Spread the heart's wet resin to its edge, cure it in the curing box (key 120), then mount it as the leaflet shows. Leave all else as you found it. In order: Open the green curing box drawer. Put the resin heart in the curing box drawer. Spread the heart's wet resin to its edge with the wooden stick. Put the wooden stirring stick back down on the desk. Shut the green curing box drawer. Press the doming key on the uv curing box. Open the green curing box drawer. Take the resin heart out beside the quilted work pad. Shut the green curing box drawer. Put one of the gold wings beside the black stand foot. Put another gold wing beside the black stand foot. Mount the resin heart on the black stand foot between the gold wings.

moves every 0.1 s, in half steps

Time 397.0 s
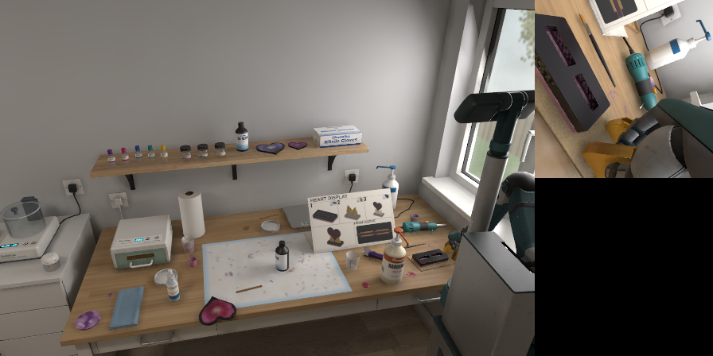C527 R707769590535593511469500595011t515534624i520560625m504560625e694645509

R500478500
R500458498t501520493i500486495
R500440498
R500426498500500500500
R500422500t501519493i499488495m500493497
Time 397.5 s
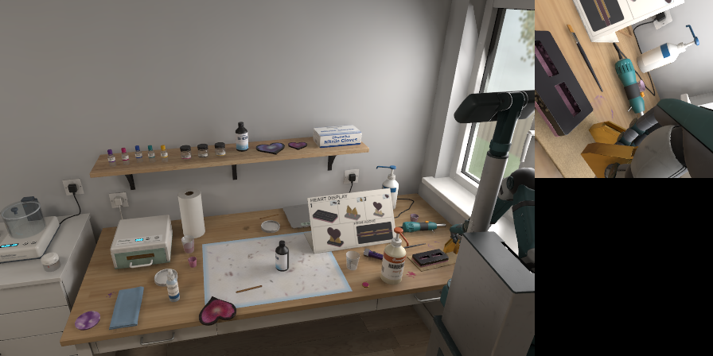C527 R707758590535593512469500595012t515533624i521560625m504560625e693638503

R500430500
R500448500m501494497
R500468500
hold
R500496500t502521492i500487495m500493497
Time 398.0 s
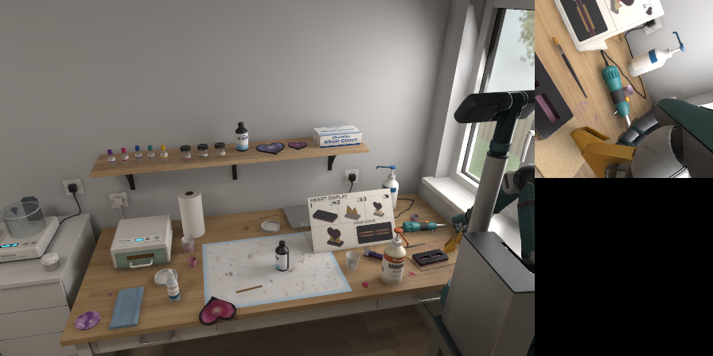C527 R706746590535593512469500595012t515533624i521560625m505560625e692632497

Ri500486495
Ri499486495m500492497
R499498496
R493494491500502502500
R490492486499504504500
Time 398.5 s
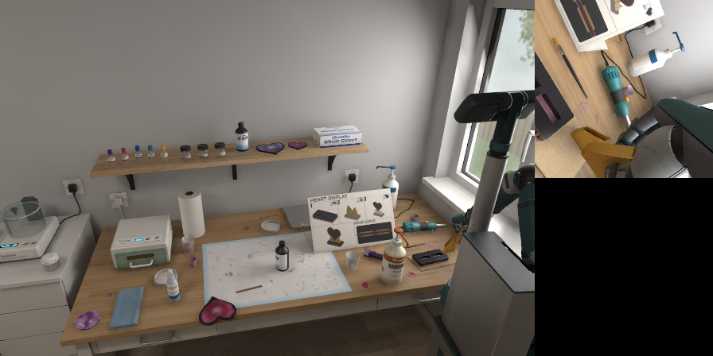C527 R706746589535593511469500595011t515534624i521560625m504560625e692632496

R488490486499504504500
R491494489
R495496495
hold
R500500500500500500500t502520493i500487495m500493497
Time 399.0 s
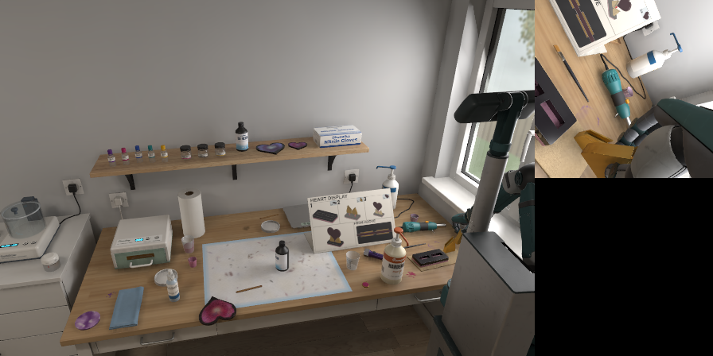C527 R704745587533594511470500596011t515534624i521560625m504560625e691630494

R500500500
B496500500
B485500500
B469500500
B454500500
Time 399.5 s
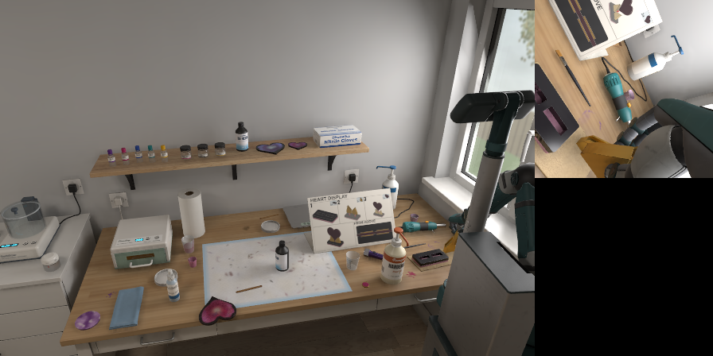C527 R699745587533594511471499596012t516533624i522560625m504560625e685631494

B445500501
B443500501
B446500501
B454500500
B468500500
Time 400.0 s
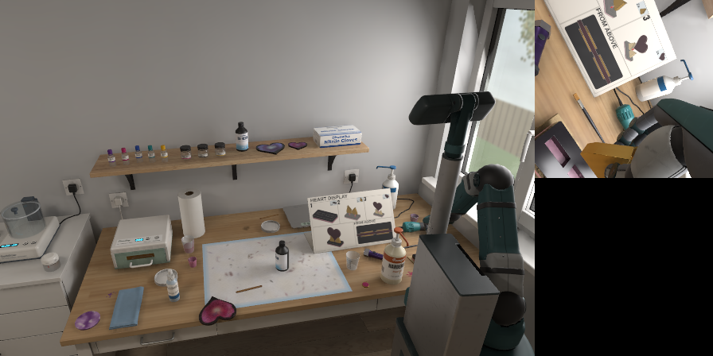C527 R671745586533594511470500595012t516533624i522560625m504560625e658631493

B485500500
hold
hold
hold
hold
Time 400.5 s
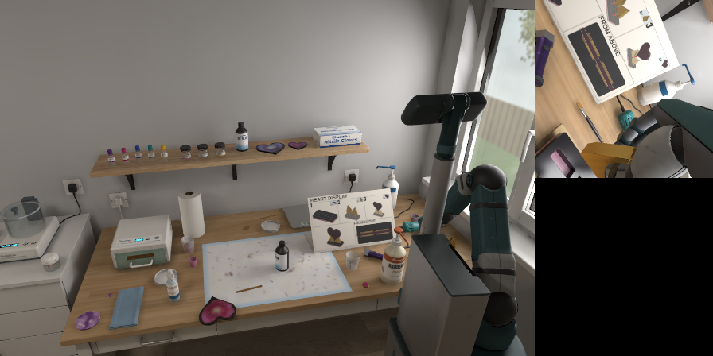C527 R667745586533594511470500595012t516533624i522560625m504560625e654631493

hold
hold
R500518502
R502540502
R505566505
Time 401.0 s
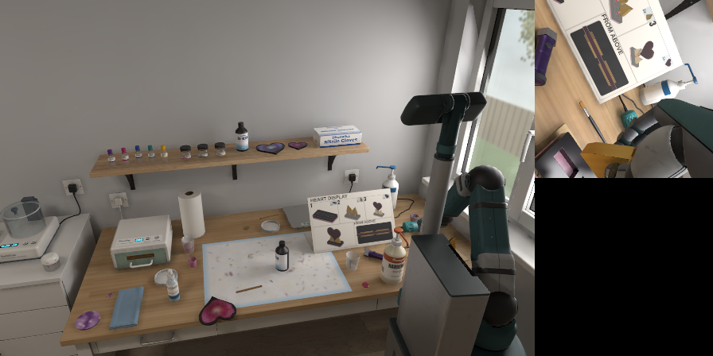C527 R667749586533594511470500595012t516533624i522560625m504560625e655633495

R505576507
R503568505t503519493
R502548502
R500524500
hold
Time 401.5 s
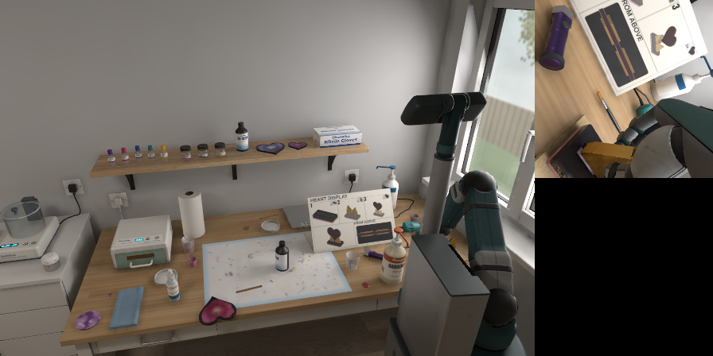C527 R668763587533594510471500596012t516533624i522560625m504560625e656641504

hold
hold
R500500500
R500502500500502502500
R500504502
R500506502
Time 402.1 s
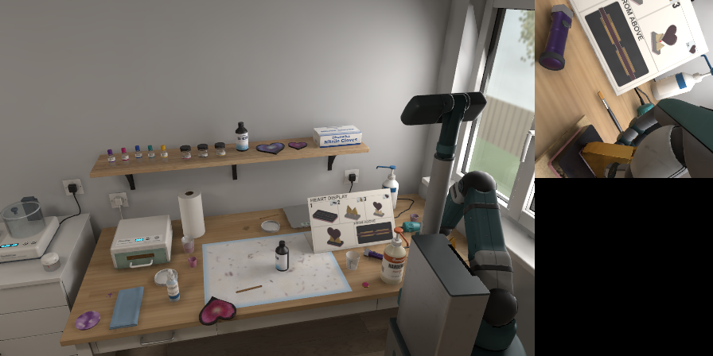C527 R668764587532594510471500596012t516533624i522560625m504560625e656641505

R498508500
R498510498
R500510498
R500510498
R500510500
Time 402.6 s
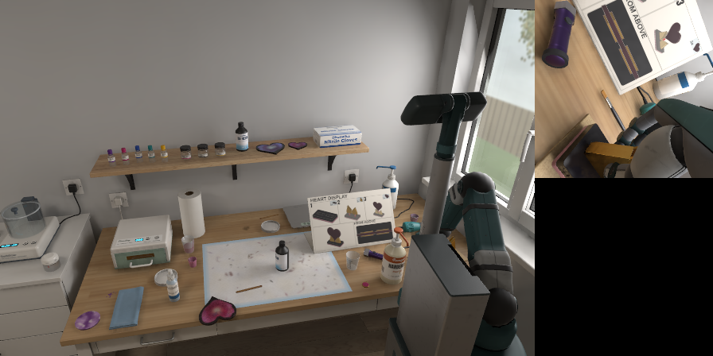C527 R668766587532594510471500596012t516533624i522560625m504560625e656643506

R500510500
R500506500
hold
hold
R500500500t501510497i499493498m500497499
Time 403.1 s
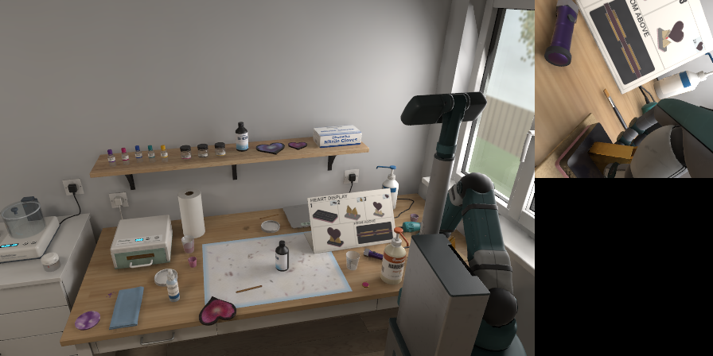C527 R668768587532594510471500596012t516533624i522560625m504560625e656644507

Rt501500500i500499500m500499500
Rt500498500i500502500m500502500
Rt500496500i500504500m500504500
Rt499490500i500511500m500509500
Rt499489500i500511500m500511500
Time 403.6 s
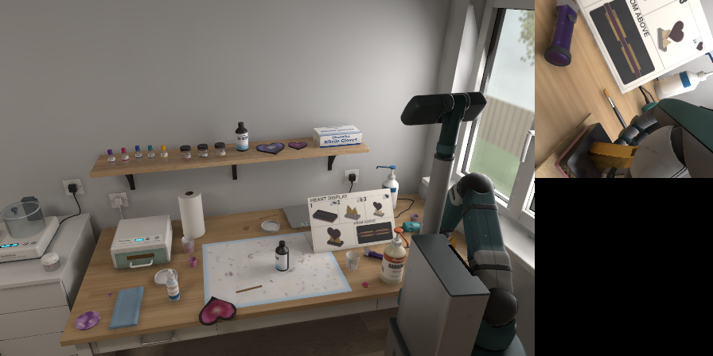C527 R668768587532594510471500596027t516525624i522568626m504567625e656644507

Rt499493500i499507500m500508500
hold
hold
hold
hold
Rt500501500
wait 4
R500480500
R500458500
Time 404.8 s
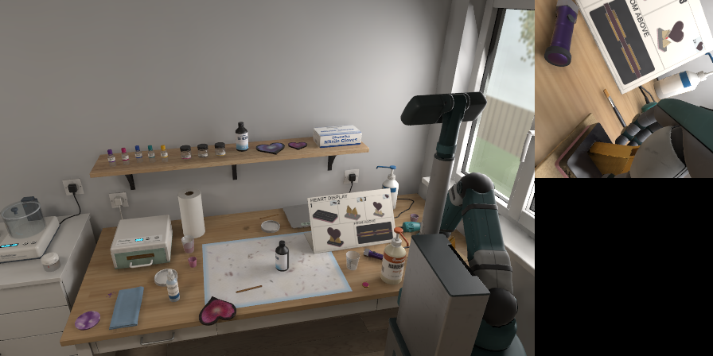C527 R668767588532594510471500596036t515521624i521572625m504573625e656643506

R506430501
R517420506500500498500
R547438523503500494500
R577468539504502488500
R594490547504500486500
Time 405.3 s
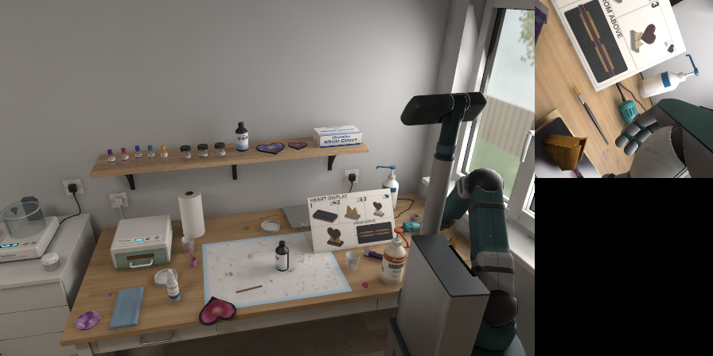C527 R677752592536592511472499596036t515522624i521572625m504573625e659637500

R598492548504500484500
R595494545504500484500
R589494543504500486500
R570496534504500488500
R549496523503500492500
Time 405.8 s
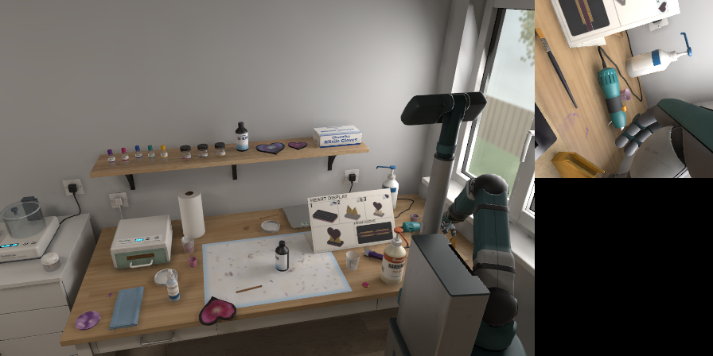C527 R699750603547587514472500596036t515522624i521572625m504573625e667645505

R525498510
R510498503500500498500
hold
hold
R504518499i500499500
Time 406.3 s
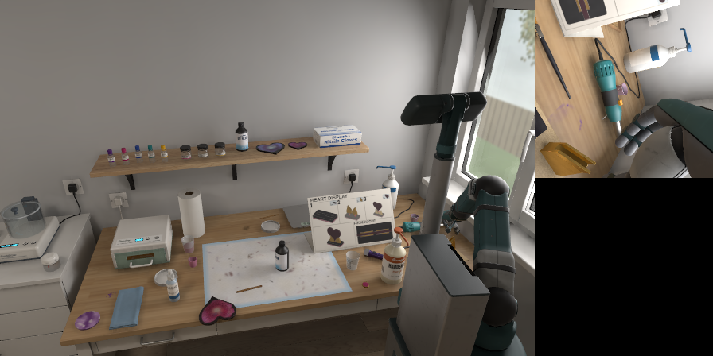C527 R703750605549586514472500596036t515522624i521572625m504573625e668646506

R508534499500500498500t500505499i500497499m500498499
R508552499t500503500i500497500m500496500
R504558499t500507499i500495499m500497499
R500564498t501514497i500491498m500495499
R500560500t500502500i500498500m500499500
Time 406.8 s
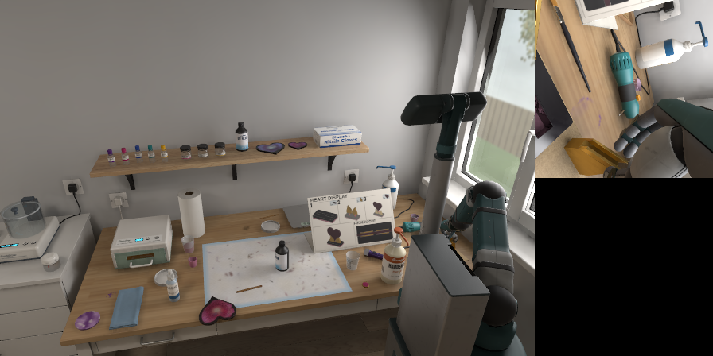C527 R704764605549586514472500596018t516532623i521564624m504568624e670653511

R500546500t500505499i500497500m500497500
R500532500t499492502i500505501m500501501
R498516500i500504501
hold
hold
hold
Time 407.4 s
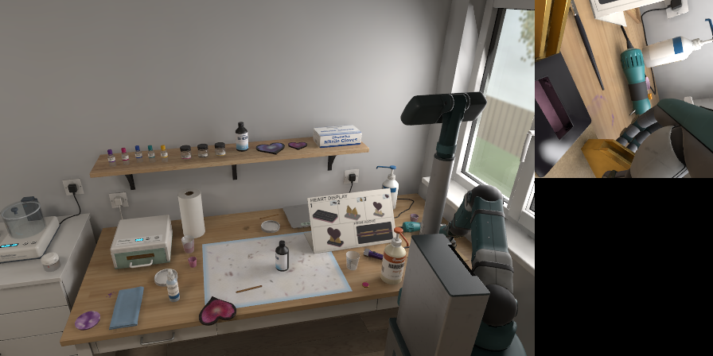C527 R704770605549586514472500596028t515525624i521569625m504568625e671658513

Rt500506500i500494500m500494500
Ri500489500m500489500
Rt500506500i500494500m500495500
Rt500505500i500494500m500494500
Rt500504499i500496499m500498499
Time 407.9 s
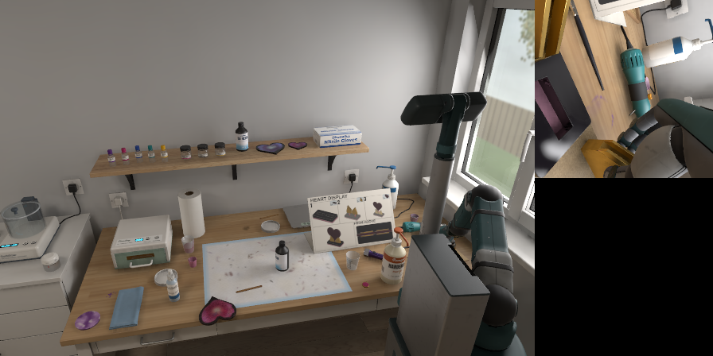C527 R704770605549586514472500596014t515531625i521560626m504560626e671658513

Rt501513496i500490497m500494498
Rt502522492i499485494m501493496
hold
Rm501492497
Rm500492497
Rt502520493
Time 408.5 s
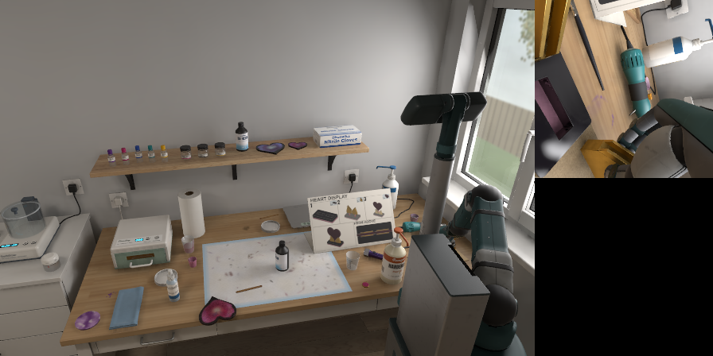C527 R704770605549586514472500596012t515532624i521559625m505559625e671658513

Rt502519493
Rm500493497
R500498498t502518494i499487495
hold
R500496500
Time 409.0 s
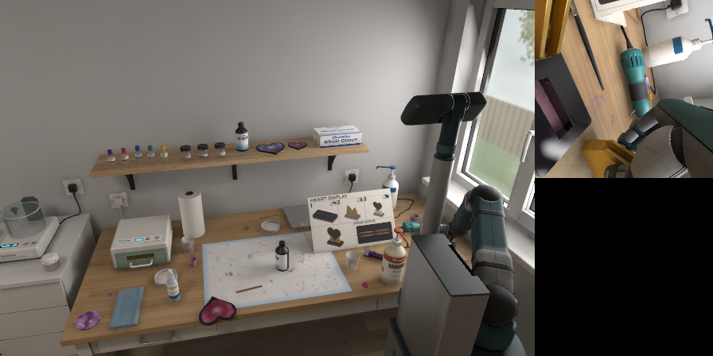C527 R704770605549586514472500596012t515532624i520559625m504559625e671658513

R500496500
hold
hold
R500498500t501517495i500488496m501494498
hold
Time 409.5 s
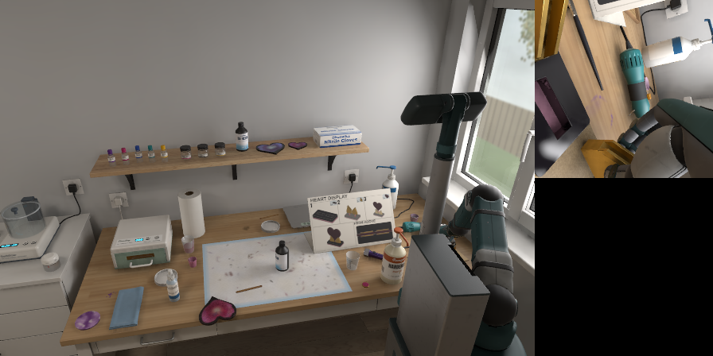C527 R704769605549586514472500596012t515532624i521559626m504559625e671658513

hold
hold
R500486498t501515495i499489496
R500472498i499490496
R500456498t501514496m500494498
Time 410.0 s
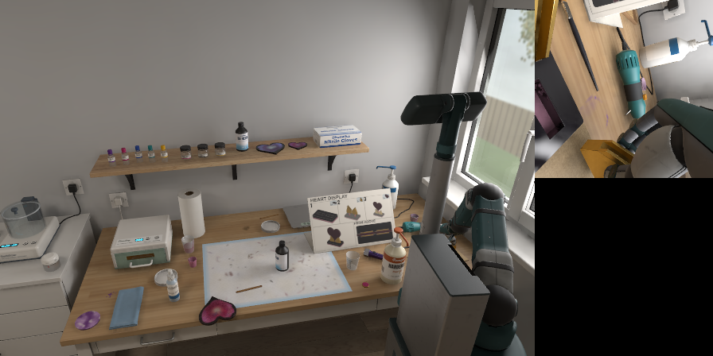C527 R704766605549586514472500596012t515532624i521559625m505559626e671656512

R500448500m500495498
R500452500
R500462500
R500478500
hold
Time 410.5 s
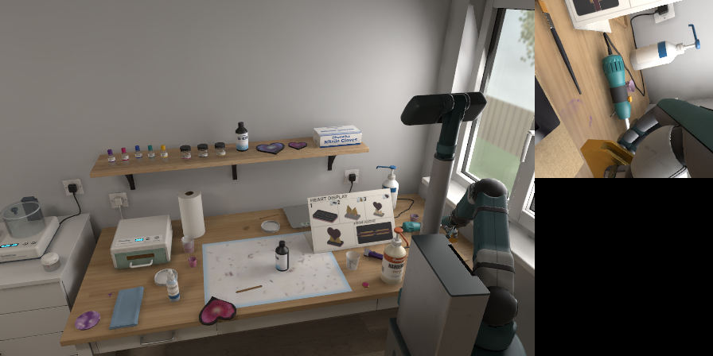C527 R704757605549586514472500596012t515532625i521558625m504559626e670650509

hold
R496494487
R490488472
R484482455500498498500
R483482447498498498500
R485484451
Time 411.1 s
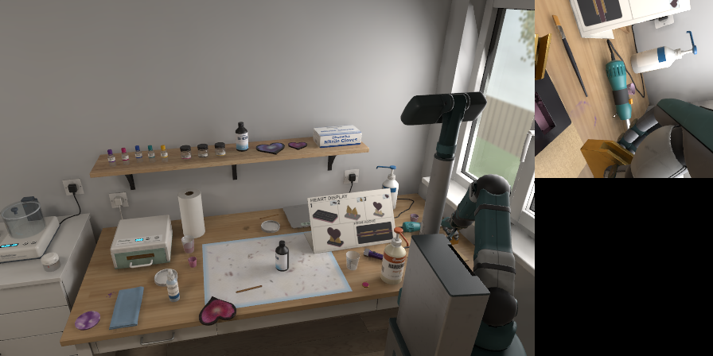C527 R701754597550585515471501596012t515532625i521558625m504559626e668644504

R489486464
R495492481498500500500
Rt501515495i500491497
hold
R500500500
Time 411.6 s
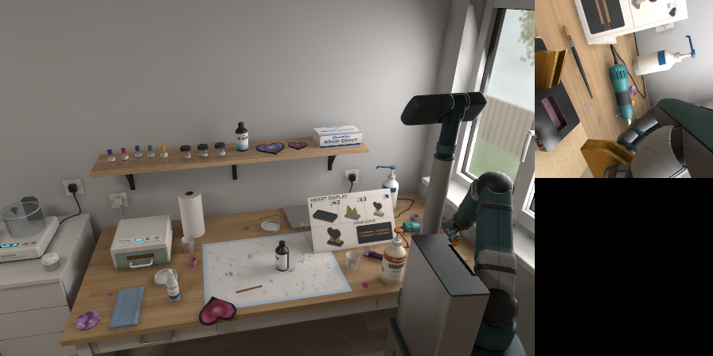C527 R700752592550585514470501595012t515532624i521559625m504559626e667640501

B499500500
B490500500
B475500500
Rt501516495i499490497m500494497 B462500500
B459500500
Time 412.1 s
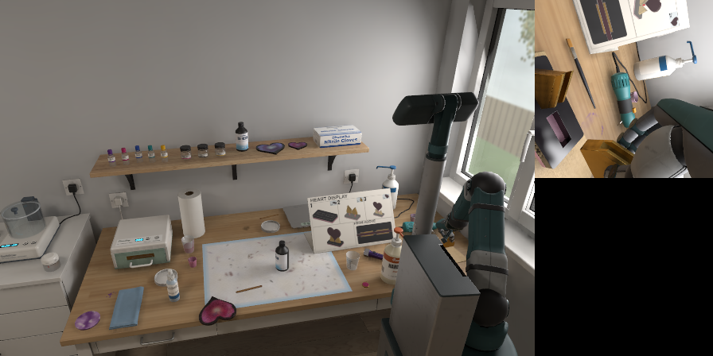C527 R691752592550586514470502595012t515532624i521559626m504559626e658640501

B467500500
B483500500
hold
Rt501515496
hold
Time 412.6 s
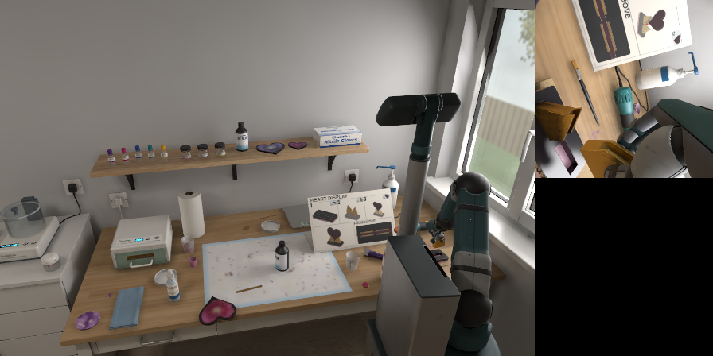C527 R683752592550586514470501596012t515532624i521559626m504559625e650640500

hold
Rt501514496i500491497m500495498
Ri500492497
Rt501513496
hold
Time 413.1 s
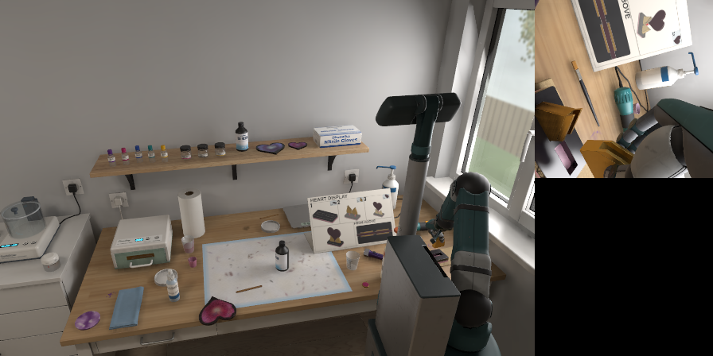C527 R682752592550585514470502595012t515532625i522559626m504559626e650640500

Rt501512496
hold
R500504500t501513496
R502516500t502515496i499491497
R504530501t502516495
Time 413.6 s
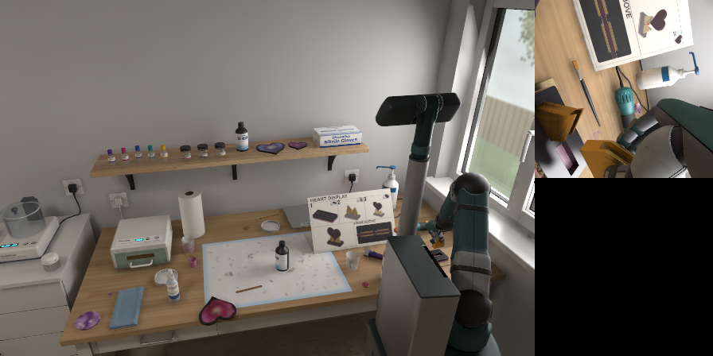C527 R683754592550585514470502595012t515531624i522558626m504559626e650641501

R506540501
R504542501
R502536498
R500524498
hold
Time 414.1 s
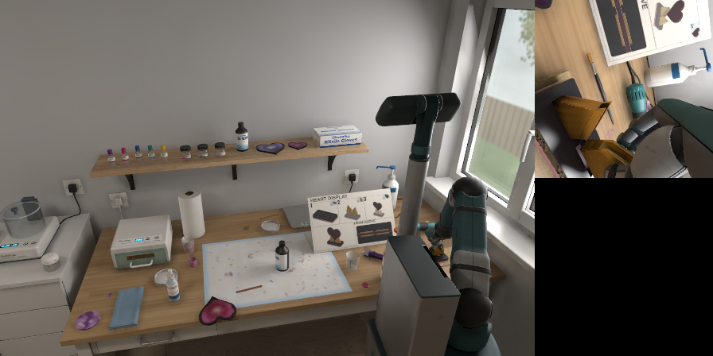C527 R684763592550585514471502596012t516532624i522559626m504559626e652647506

hold
hold
hold
R498502500502498498500
R498504500
R498508500
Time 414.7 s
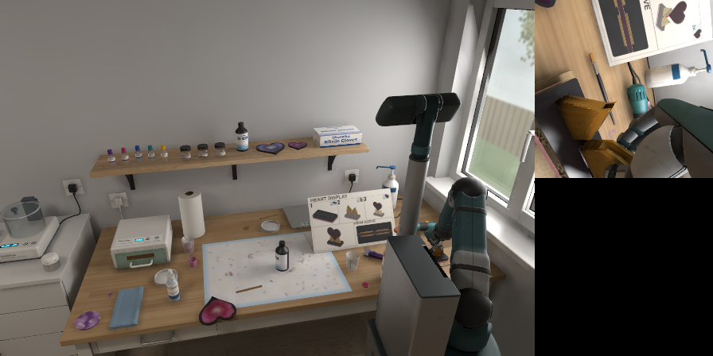C527 R683764592551585515470501595012t516532624i522559626m504559626e652647506

R498508500
R498508500
R500508500
R500512498
R498514498
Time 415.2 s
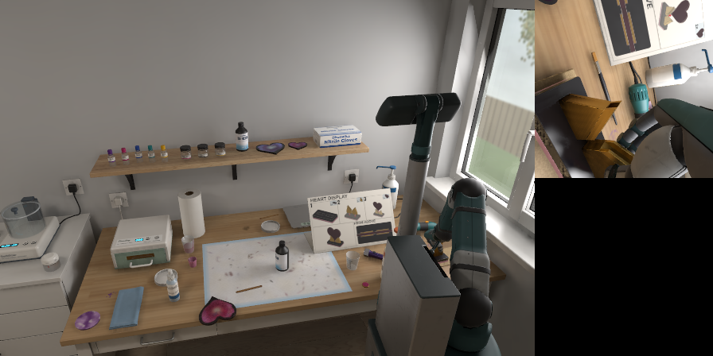C527 R683765592551585515470501595012t515532624i522559626m504559626e652648507

R500498500500500500500
R498496500
hold
hold
hold
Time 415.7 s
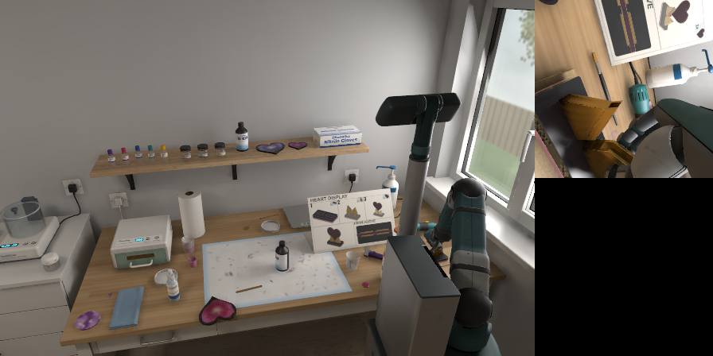C527 R683766592551585515470501595012t515532624i522559626m504559626e652648507

hold
R498488498498500500500
R498482498
R498484498
hold
R500498500
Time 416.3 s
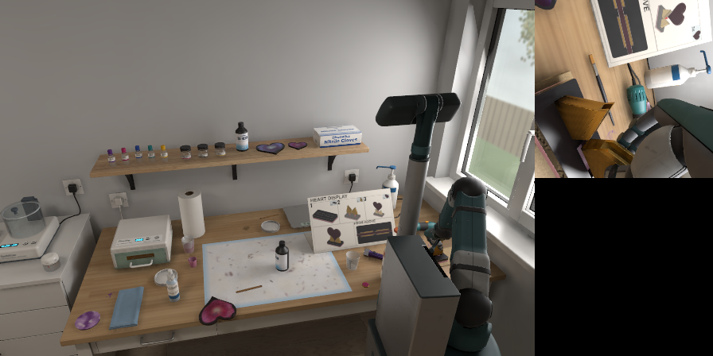C527 R683763592551585515470501595012t515532624i522559626m504559626e651646506

hold
hold
R500502498500498498500
R498504498498498498500
R498506498498498498500
R498506500
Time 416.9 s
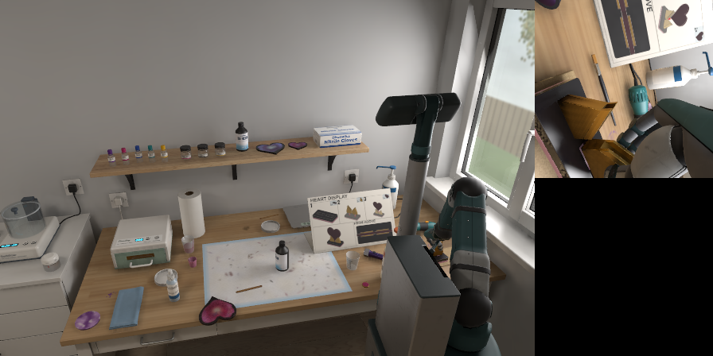C527 R683764592552584515468502595012t515532624i522559626m504559626e652647506

R500508500
R500510500
R500510500
R500512498
R498498498
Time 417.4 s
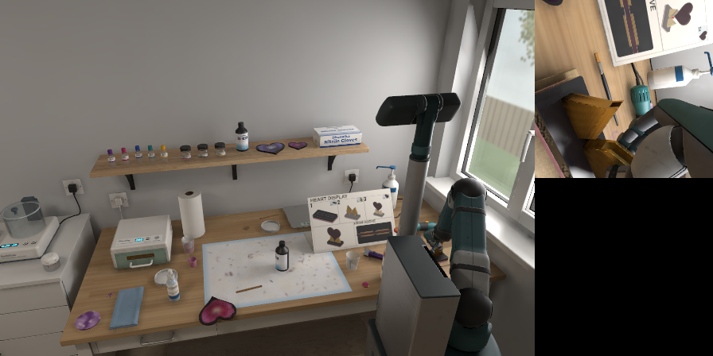C527 R683766592552584515468502595012t514532624i522559626m504559626e652648507

hold
hold
hold
hold
hold
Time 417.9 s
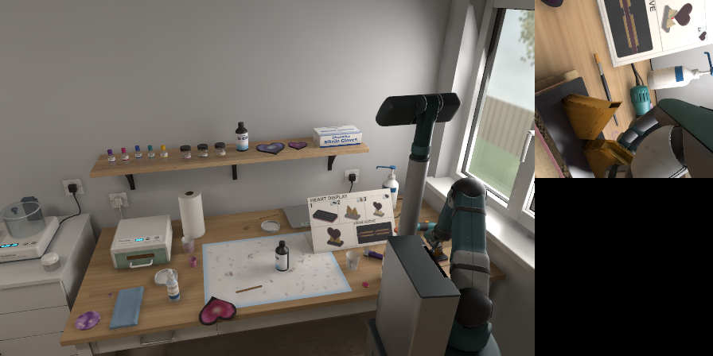C527 R683765592552584515468502595012t515532624i522559626m504559626e652648507

R500492498
R500486498
R500486500t503515495i499489496m500494497
hold
hold
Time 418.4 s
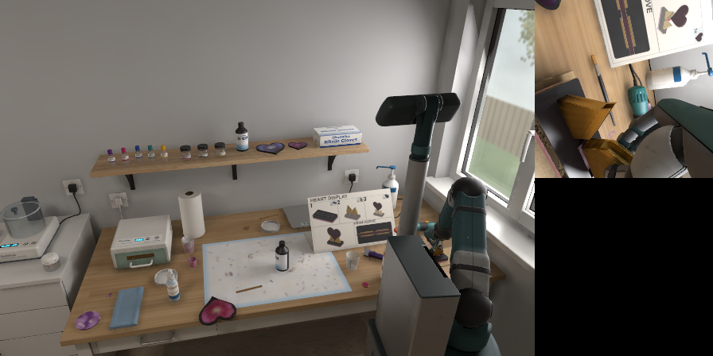C527 R683763592552584515468502595012t516532624i522559626m504558625e651646506

hold
R500498498498500500500t502516495i499488496
R500500500498498498500t502517495
R500504500496496497500
R498508500
